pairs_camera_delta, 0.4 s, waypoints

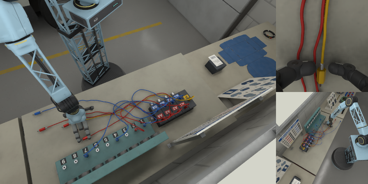R -371 191 886, -10 51 85, 32 83 -46, 21, tips 0 -23 157, 30 125 157, 0 22 160, -30 125 157. Base. Camera 907, 6 -44 -89

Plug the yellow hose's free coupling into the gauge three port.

position x=+1 y=+1 z=+1 rotation rx=-0.1 ry=+0.0 rz=+0.0 grip=-11 thumb thumb_x=+0 thumb_y=+4 thumb_z=+1 index index_x=+0 index_y=+0 index_z=+0 middle middle_x=+0 middle_y=-8 middle_z=+0 ring ring_x=+0 ring_y=+0 ring_z=+0 | base forward=+0 left=+0 turn_left=+0.0
